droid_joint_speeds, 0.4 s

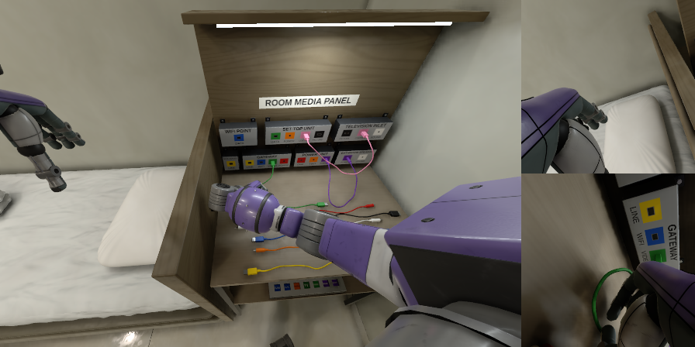R joints 51 12 -48 70 -20 -107 56, 483 -230 804, -35 -54 -77, 80 -60 5, 1, tips 18 35 106, 18 59 107, 7 43 70, -10 41 62. L joints 98 45 -50 122 63 -107 61, 468 152 1187, 0 0 -100, -100 0 0, 96, tips 15 12 123, 21 -106 124, 4 -106 125, -13 -107 122. Torso joints 484. Base. Head -27 46. Camera 130 -36 1376, 62 -31 -72, -45 -89 0

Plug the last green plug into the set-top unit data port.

[0.00, 0.00, 0.00, 0.00, 0.00, 0.00, 0.00, 0.86, 0.001, -0.003, -0.003, 0.000, 0.000, -0.001, -0.001, 0.001, 0.003, 0.000, -0.001, 0.004, 0.00, 0.00, 0.00, 0.00, 0.00, 0.00, 0.00, 0.00, 0.000, 0.000, 0.000, 0.000, 0.000, 0.000, 0.000, 0.000, 0.000, 0.000, 0.000, 0.000, 0.000, 0.000, 0.000, 0.000, 0.00, 0.00]
